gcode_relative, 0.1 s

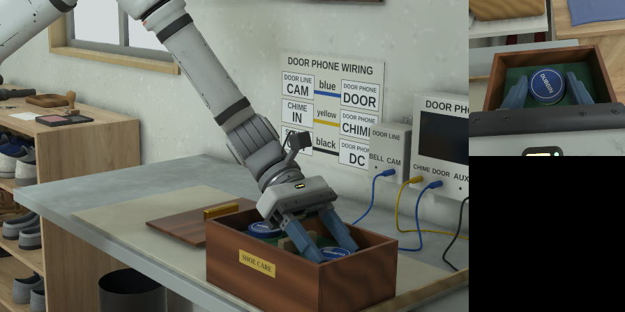R 615 -441 98, 25 -76 -59, -95 -31 0, 58. Base. Camera 138 -1320 479, 34 91 -24, 94 -35 0

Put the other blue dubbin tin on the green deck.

G91 G1 X0.0 Y0.0 Z0.0 A0.0 B0.0 C0.0 S66.0
